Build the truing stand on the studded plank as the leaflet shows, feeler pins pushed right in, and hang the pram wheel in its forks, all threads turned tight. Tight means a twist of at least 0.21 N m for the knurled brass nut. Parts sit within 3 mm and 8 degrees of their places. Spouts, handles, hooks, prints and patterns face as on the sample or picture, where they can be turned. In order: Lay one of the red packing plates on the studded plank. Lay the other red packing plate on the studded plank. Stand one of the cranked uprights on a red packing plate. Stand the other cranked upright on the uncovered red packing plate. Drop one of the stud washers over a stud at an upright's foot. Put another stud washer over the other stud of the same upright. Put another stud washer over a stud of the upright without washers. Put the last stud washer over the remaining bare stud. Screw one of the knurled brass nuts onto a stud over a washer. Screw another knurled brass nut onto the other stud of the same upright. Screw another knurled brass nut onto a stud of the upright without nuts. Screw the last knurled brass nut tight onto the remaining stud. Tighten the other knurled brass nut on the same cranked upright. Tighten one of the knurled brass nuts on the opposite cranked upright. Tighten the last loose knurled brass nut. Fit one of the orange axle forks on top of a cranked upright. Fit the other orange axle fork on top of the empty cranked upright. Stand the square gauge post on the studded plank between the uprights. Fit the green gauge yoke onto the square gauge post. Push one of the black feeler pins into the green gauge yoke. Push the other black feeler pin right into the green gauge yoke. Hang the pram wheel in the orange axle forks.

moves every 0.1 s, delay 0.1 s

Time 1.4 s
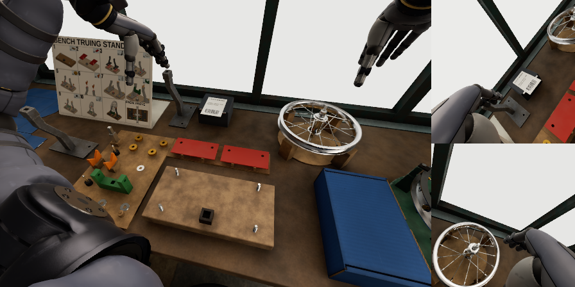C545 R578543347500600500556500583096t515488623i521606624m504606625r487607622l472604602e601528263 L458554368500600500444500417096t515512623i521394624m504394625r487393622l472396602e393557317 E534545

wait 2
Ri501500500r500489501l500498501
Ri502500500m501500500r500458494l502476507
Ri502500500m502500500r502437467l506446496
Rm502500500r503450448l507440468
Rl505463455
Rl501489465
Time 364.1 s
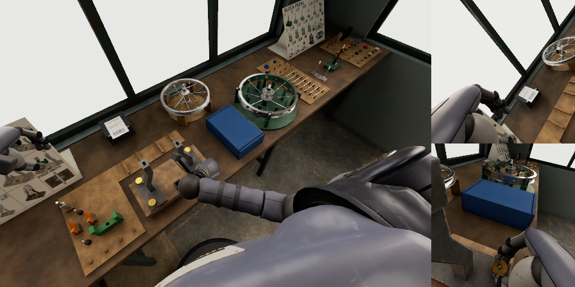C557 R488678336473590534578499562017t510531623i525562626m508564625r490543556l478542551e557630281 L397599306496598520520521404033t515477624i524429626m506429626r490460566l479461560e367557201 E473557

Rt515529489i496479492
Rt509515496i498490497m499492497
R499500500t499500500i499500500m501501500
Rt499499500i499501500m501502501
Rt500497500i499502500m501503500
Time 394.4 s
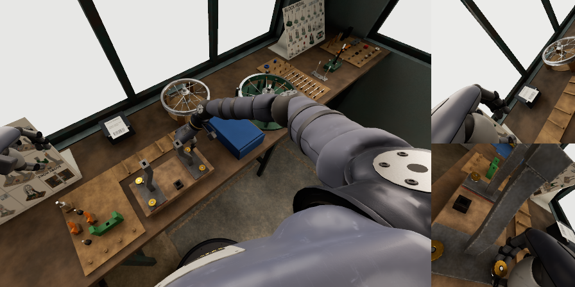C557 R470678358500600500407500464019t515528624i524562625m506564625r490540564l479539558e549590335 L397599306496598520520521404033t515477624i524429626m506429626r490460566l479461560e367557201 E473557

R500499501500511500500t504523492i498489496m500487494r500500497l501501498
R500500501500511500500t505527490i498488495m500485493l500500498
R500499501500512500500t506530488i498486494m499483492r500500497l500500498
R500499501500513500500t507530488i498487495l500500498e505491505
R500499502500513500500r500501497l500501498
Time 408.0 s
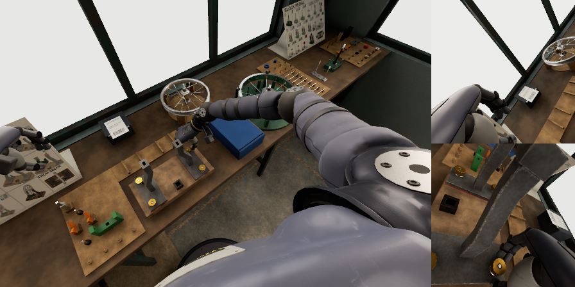C557 R471677359500600500403501477033t515523625i524570626m507571626r490540566l478539560e553587336 L397598306496598520520521404033t515477624i524429626m506429626r490460566l479461560e367557201 E473557

R500500500500491500500
R500499500500491501500
R500500500500491500500
R500500500500492500500
R500500500500492500500
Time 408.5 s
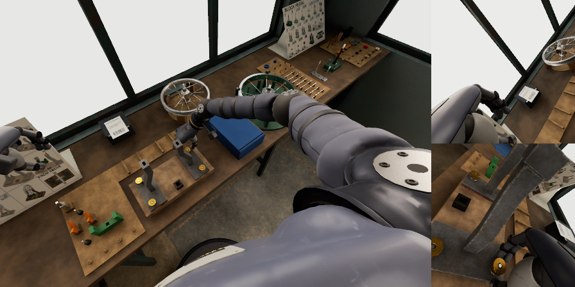C557 R471677359500600500408500461033t515523625i524570626m507571626r490540566l478539560e549589335 L397598306496598520520521404033t515477624i524429626m506429626r490460566l479461560e367557201 E473557

R500500500500493500500
R500500500500496500500
hold
hold
R499500498500499499500t500505500i500495500m500495500
R499501497i500494500m500494500
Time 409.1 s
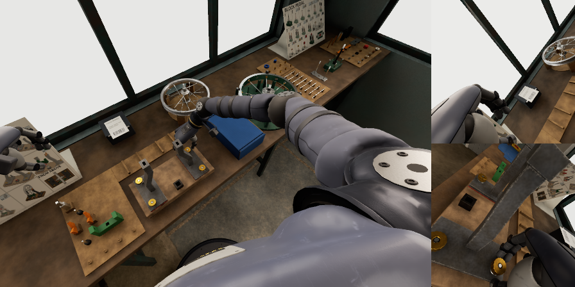C557 R471677359500600500411500454033t515523625i524570626m507571626r490540566l478539560e547590335 L397598306496598520520521404033t515477624i524429626m506429626r490460566l479461560e367557201 E473557

Rt500505500i500494500m500494500
R500500499t500505500i500494500m500494500
Rt500500499m500494500
Rt500502499i500498499m500498499
R500500500500506500500t502515496i499493497m499494497r500500499l501500499e505496502
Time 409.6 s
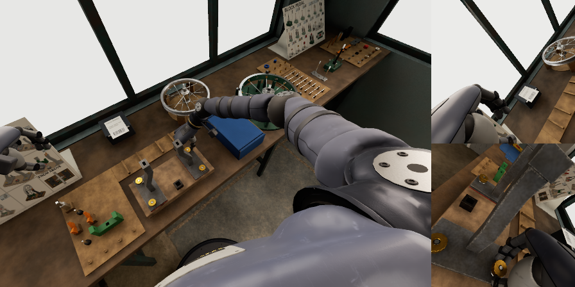C557 R470677359501600500412501453022t515527625i524564626m507564626r490540566l478539560e546590335 L397598306496598520520521404033t515477624i524429626m506429626r490460566l479461560e367557201 E473557

R501500500500513500500t503528491i498487495m499489494r500500497l501500497
R501499500500518500500t505536486i497483494m499485493
R500499500500520500500t506534486m499485493r500500497l501500497
R500499500500521500500m499483492r500500497l501500497
R500499501500521500500t509533486e509487506
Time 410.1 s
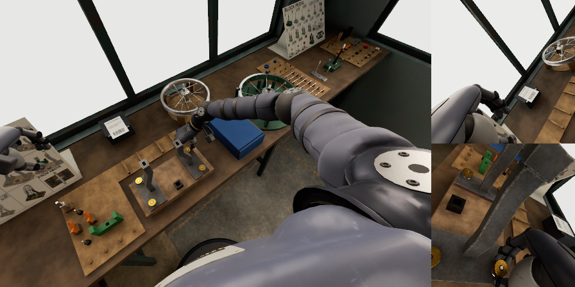C557 R470677358501600500403501475018t511529624i524561625m506563625r490540563l479539557e552588336 L397598306496598520520521404033t515477624i524429626m506429626r490460566l479461560e367557201 E473557

R500499502500521500500r500500497l500500498
R500500503501520500500
R500499503501518500500i498487495m500481491r500501497l500500498e490475511
R500499504501515500500
R500499504500511500500t512532486i497488495l500501498
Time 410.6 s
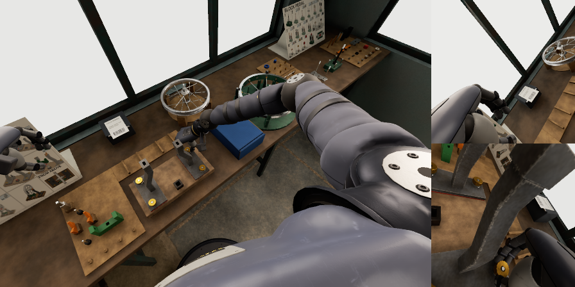C557 R470678358501600500401501510017t510530624i524559625m506565626r490540559l479539553e553579340 L397598306496598520520521404033t515477624i524429626m506429626r490460566l479461560e367557201 E473557

R500499503500506500500
R500499503500503500500t514532486m498479490r499501499l500501499
hold
Rt516532486r500501499l500501499
hold
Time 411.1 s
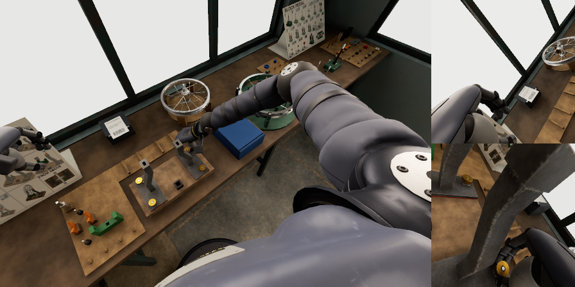C557 R470678358500600499402500520016t509530623i524558624m507566626r490541557l478541551e550574342 L397599306496598520520521404033t515477624i524429626m506429626r490460566l479461560e367557201 E473557

hold
Rt511524492i497492497m498484494r500501500
Rt503507498i499498499m499495498r499500500
Rt499499500i500501500m500501500r500499500
Rt500498500i500502500m501502500r500499500
Rt500497500i500503500m501503500
Rt501496500i500505500m501504500r500500501l500500501
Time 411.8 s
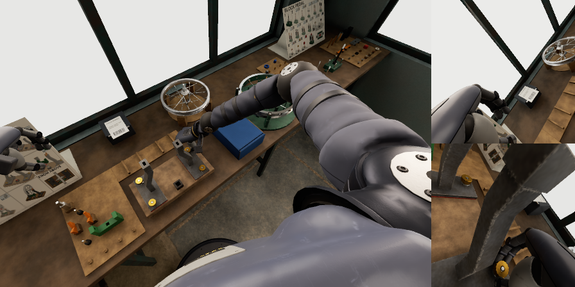C557 R470677358500600499402501520022t509527624i525561625m507568626r490541556l478541551e550574342 L397599306496598520520521404033t515477624i524429626m506429626r490460566l479461560e367557201 E473557

Rt503494500i500509500m500505499r500500503l500499503
Rt504496500i499509500m499502499r500499503l501497504
Rt504499500i499505500r500499506l501498505
hold
Rm500499500
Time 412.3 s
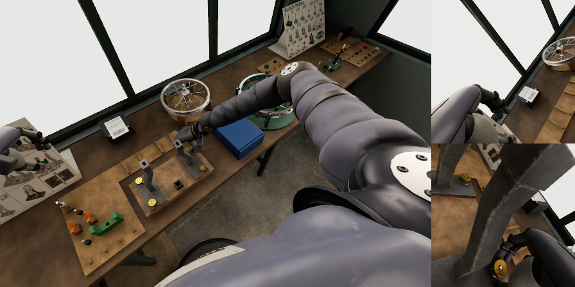C557 R470677359501600500402501521034t513522624i524571625m506572625r490540562l479539556e550574341 L397599306496598520520521404033t515477624i524429626m506429626r490460566l479461560e367557201 E473557

Rr500500502l500500502
Rr500500502
Rr500500502l500500502
Rr500500502
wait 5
R500500499
hold
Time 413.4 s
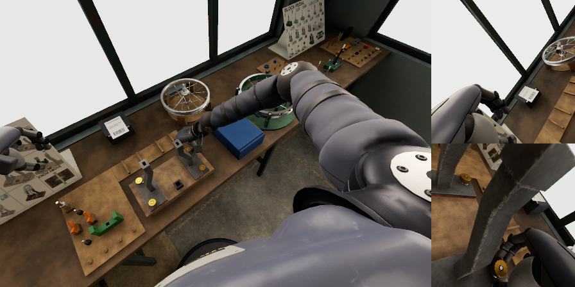C557 R470677358501600500402501521033t514523624i524571625m506571625r490540566l478539559e550574341 L397599306496598520520521404033t515477624i524429626m506429626r490460566l479461560e367557201 E473557

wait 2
Lt500501500i499498500m500501499
Lt500509502i498488502m499511492
Lt500522501i497476501m499524475
Lt500527499i495475499m500525463
Lt500525497i494478496m501512464
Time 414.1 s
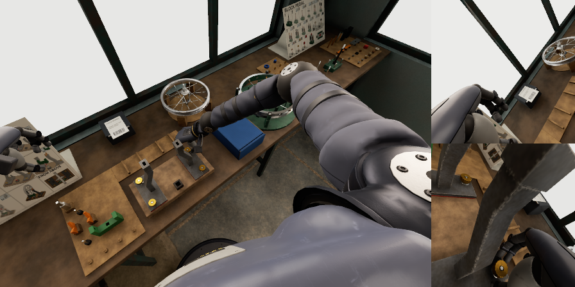C557 R470677358501600500402501521033t514523624i524571625m506571625r490540566l478539559e550574341 L397599306496598520520521404043t515487626i522416628m505443615r490460566l479461560e367557201 E473557

Li494488497m501502477
Lm500500488
Lm500501494
Lt500497501i500501500m500501497
R501491500 L498506497500499500500t500489502i500509502
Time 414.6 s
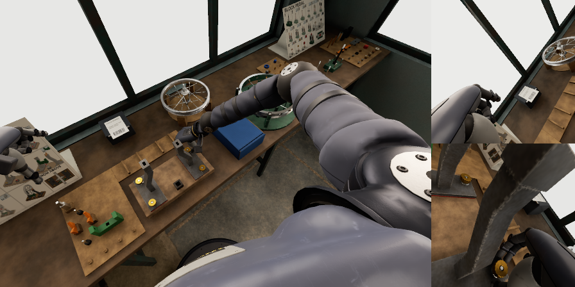C557 R470677358501600500402501521033t514523624i524571625m506571625r490540566l478539559e550574341 L397599306496598520520521404072t515512623i515394624m506456575r490460566l479461560e367557201 E473557

R502478500500501500500e518495501 L494517492499498500500t500489501i500512501
R506463500501504501500 L489530487498496499500t500488500i500515501
R514454500501507502500 L486540483497493499500t500491499i500512500
R519448501502510503500 L484545481497492498500t500490500i500511500
R522448501502512504500 L484546481497491498500t500494500i500505500
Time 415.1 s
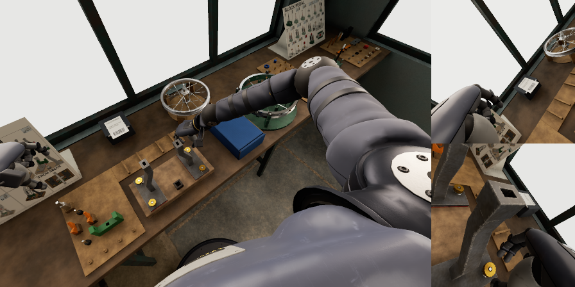C557 R473664358499600501403499526033t514523624i524571625m506571625r490540566l478539559e562571341 L393610301496598517526518405047t515496624i515412625m506457574r490460566l479461560e368559196 E473557

R524449501502513504500 L483546481496489498500t500494500i500504500
R525450502502514504500 L484546481495489498500t500496500i500504500r500500499
R525451502503515504500e538485486 L483546481495489498500t501489499i501511499m500500497r500500497l500499498
R525451501502515504500e536484485 L483546482496489498500t500498500i500503500m501500500r500500499l501500500
R525450500502515504500e533484484 L484546482496489499500t500502500i500496500m500500501r500500501
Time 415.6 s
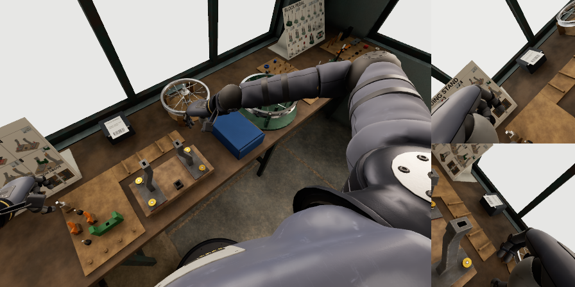C557 R485636359493599507413490549033t514523624i524571625m506571625r490540566l478539559e586564335 L384635291497600509544509411032t515486624i515422625m506457573r490460565l478461559e369563193 E473557

R525451500502515504500e530482484 L484546482496489499500l500500501
R525451501502513504500 L485547483496490499500
R524451501502512503500 L486548484496492498500
R522456501502510502500 L489543488497494499500e502515509
R518464501501507502500 L494536493498496500500e502514511
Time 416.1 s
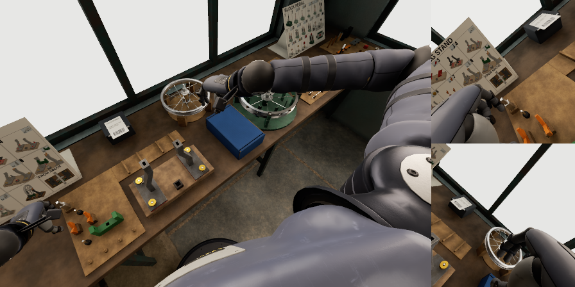C557 R499609360487598514430481569033t514523624i524571625m506571625r490540566l478539559e602555326 L376660282500600502560502420035t515488624i515419625m506457574r490460566l478461560e370570195 E473557

R512477501 L498523498
R505490501 L499510499500499500500
R501498500500500500500 L499502500
hold
hold
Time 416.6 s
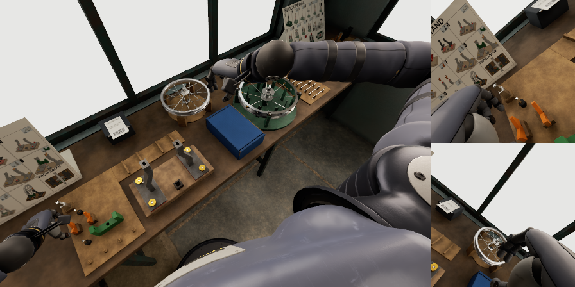C557 R504599360486598516435479573033t514523624i524571625m506571625r490540566l478539559e607552322 L374671280500600500563500422035t515488624i515419625m506457574r490460566l478461560e371575198 E473557

hold
hold
L500499500
hold
L500499500
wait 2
L501509501
L502517501
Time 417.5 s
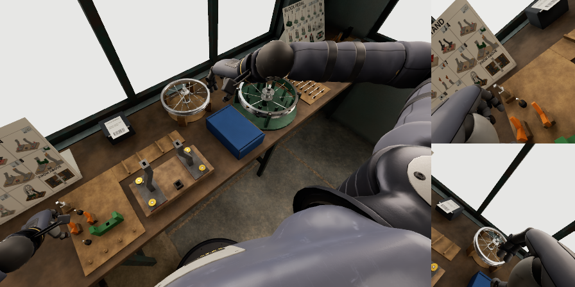C557 R504599360486598516435479573033t514523624i524571625m506571625r490540566l478539559e607552322 L374671280500600500563500422035t515488624i515419625m506457574r490460566l478461560e371575198 E473557

L503521501
L501519501
L500515500
R500500500 L500509499
L501504500
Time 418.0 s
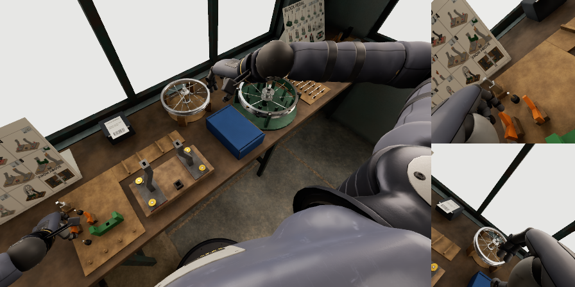C557 R504599360486598516435479573033t514523624i524571625m506571625r490540566l478539559e607552322 L375680280500600500563500422035t515488624i515419625m506457574r490460566l478461560e373581201 E473557

hold
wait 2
Lt500494500i500505500
hold
Li500505500
Lt500496500i500504500
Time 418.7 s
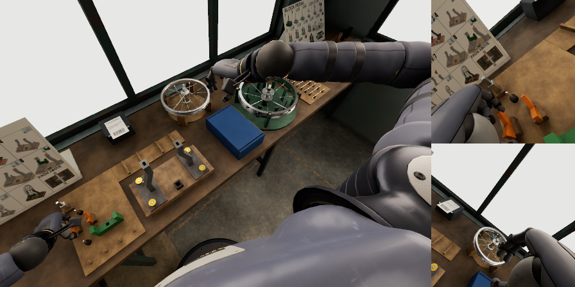C557 R504599361486598516435479573033t514523624i524571625m506571625r490540566l478539559e607552322 L375681280500600500563500422029t515484624i515422625m506457574r490460566l478461560e373581201 E473557

Lt500497500i500504500
Lt500497500i500504500
Lt500501500i500501500
Lt500495499i500505499m500500499r500500499
Lt501488498i501512498m500500497r500500497l501500497
Lt501482496i502516496
Lm500500497r500500497
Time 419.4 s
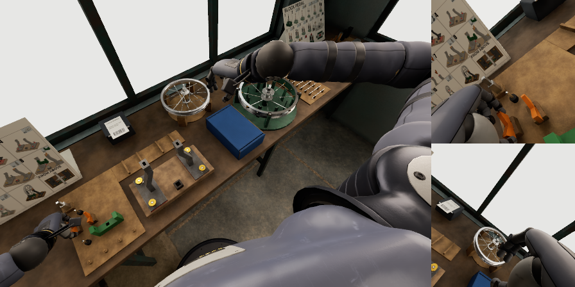C557 R504599360486598516435479573033t514523624i524571625m506571625r490540566l478539559e607552322 L375681280500600500563500422023t515480624i515427625m506456572r490460564l479461558e373581201 E473557

Lt501483496i502516496m500500497r500500497l501500497
Lm500500497r500500497
Lm500500497r500500497
Lm500500497r500500497l500500498
R508499501500501500500 L500497500
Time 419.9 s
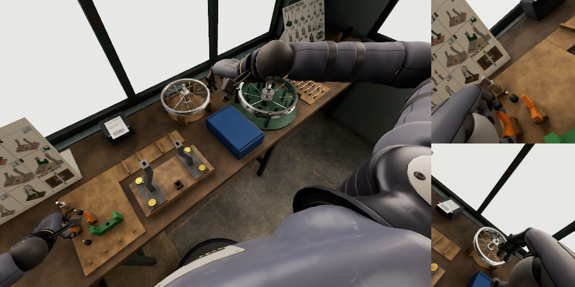C557 R504599361486598516435479573033t514523624i524571625m506571625r490540566l478539559e607552322 L375681280500600500563500422022t515479624i516428625m506456568r490460560l479461554e373581201 E473557

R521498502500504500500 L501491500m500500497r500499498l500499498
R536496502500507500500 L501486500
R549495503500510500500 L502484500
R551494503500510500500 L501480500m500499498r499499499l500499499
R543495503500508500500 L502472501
